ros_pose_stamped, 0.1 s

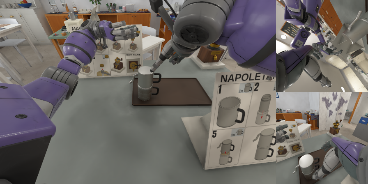R 507 188 228, 5 49 -87, 100 -9 0, 89, tips 15 -5 124, 23 99 125, 6 99 125, -10 40 65. L 544 345 303, 66 -73 17, 75 66 -6, 85, tips 15 4 125, 24 -97 126, 7 -97 125, -10 -40 66. Base. Head 37 43. Camera 179 50 415, 58 44 -69, 60 -80 0
right_pose: {position: {x: 0.5068, y: 0.1882, z: 0.2283}, orientation: {x: -0.715, y: -0.651, z: -0.190, w: 0.170}}
right_gripper: {position: 0.0892}
right_thumb: {thumb_x: 0.0153, thumb_y: -0.0055, thumb_z: 0.1240}
right_index: {index_x: 0.0235, index_y: 0.0986, index_z: 0.1254}
right_middle: {middle_x: 0.0065, middle_y: 0.0987, middle_z: 0.1253}
right_ring: {ring_x: -0.0102, ring_y: 0.0400, ring_z: 0.0650}
left_pose: {position: {x: 0.5442, y: 0.3450, z: 0.3031}, orientation: {x: 0.242, y: 0.596, z: -0.332, w: 0.690}}
left_gripper: {position: 0.0855}
left_thumb: {thumb_x: 0.0154, thumb_y: 0.0035, thumb_z: 0.1247}
left_index: {index_x: 0.0238, index_y: -0.0971, index_z: 0.1255}
left_middle: {middle_x: 0.0066, middle_y: -0.0969, middle_z: 0.1253}
left_ring: {ring_x: -0.0101, ring_y: -0.0404, ring_z: 0.0661}
base: {forward: 0.0000, left: 0.0000, turn_left: 0.000}
head: {pan: 0.646, tilt: 0.758}

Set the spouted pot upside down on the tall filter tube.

right_pose: {position: {x: 0.5034, y: 0.1733, z: 0.2398}, orientation: {x: -0.715, y: -0.652, z: -0.186, w: 0.170}}
right_gripper: {position: 0.0888}
right_thumb: {thumb_x: 0.0153, thumb_y: -0.0048, thumb_z: 0.1241}
right_index: {index_x: 0.0239, index_y: 0.0987, index_z: 0.1252}
right_middle: {middle_x: 0.0065, middle_y: 0.0988, middle_z: 0.1253}
right_ring: {ring_x: -0.0102, ring_y: 0.0404, ring_z: 0.0657}
left_pose: {position: {x: 0.5443, y: 0.3451, z: 0.3030}, orientation: {x: 0.242, y: 0.596, z: -0.332, w: 0.690}}
left_gripper: {position: 0.0857}
left_thumb: {thumb_x: 0.0153, thumb_y: 0.0035, thumb_z: 0.1246}
left_index: {index_x: 0.0237, index_y: -0.0964, index_z: 0.1255}
left_middle: {middle_x: 0.0065, middle_y: -0.0964, middle_z: 0.1253}
left_ring: {ring_x: -0.0101, ring_y: -0.0402, ring_z: 0.0657}
base: {forward: -0.0001, left: -0.0002, turn_left: 0.000}
